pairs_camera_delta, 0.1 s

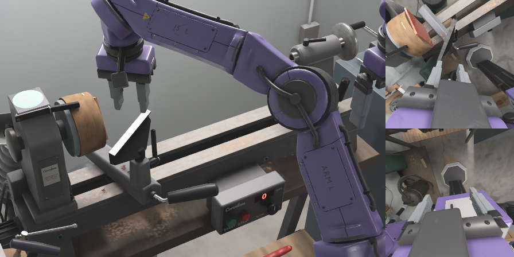R 322 -32 1094, -2 77 63, 87 -29 39, 94. L -114 -50 1199, 3 69 72, 98 12 -15, 38. Camera 1959, 2 -77 -63

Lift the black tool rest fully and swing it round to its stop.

R: position x=+0 y=+0 z=+0 | L: position x=-11 y=+10 z=+55 rotation rx=+2.1 ry=+6.9 rz=+5.8
